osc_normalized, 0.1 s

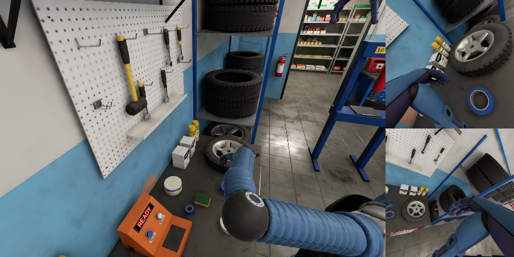R 437 52 993, 0 0 -100, 100 0 0, 116, tips 15 -27 139, 23 111 142, 6 111 142, -11 111 137. L 599 383 214, -1 0 -100, -100 -4 1, 116, tips 15 27 139, 23 -111 142, 6 -111 142, -11 -112 137. Camera -11 925 1023, 76 -35 -54, -43 -90 -1

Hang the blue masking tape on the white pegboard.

[0.000, 0.001, 0.000, 0.000, 0.000, 0.000, -1.00, 0.000, 0.000, 0.000, 0.000, 0.000, 0.000, 0.000, 0.000, 0.000, 0.000, 0.000, 0.000, 0.035, -0.018, -0.131, 0.000, 0.000, 0.000, -1.00, 0.000, 0.000, 0.000, 0.000, 0.000, 0.000, 0.000, 0.000, 0.000, 0.000, 0.000, 0.000]
